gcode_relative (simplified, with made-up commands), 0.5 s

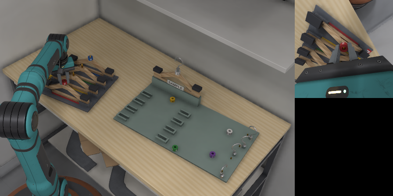R 466 181 118, 0 0 -100, -76 65 0, 24. Camera -612 -798 1376, 65 32 -69, 46 -89 3

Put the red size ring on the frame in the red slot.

G91 G1 X0.1 Y0.0 Z-3.5 A0.0 B0.0 C0.0 S0.8
